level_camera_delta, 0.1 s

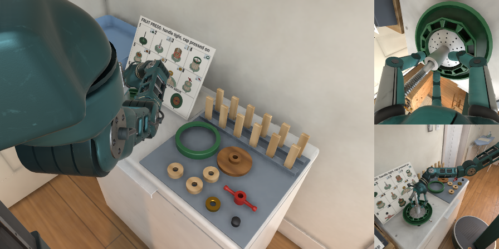R -226 686 854, -46 87 20, 41 40 -82, 54, tips 0 -35 153, 31 18 152, -29 17 152. Base. Camera 789, 1 71 71, 100 -1 0

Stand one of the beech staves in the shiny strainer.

R519466490500500500502t500499500i500500501m498502500 B500500500
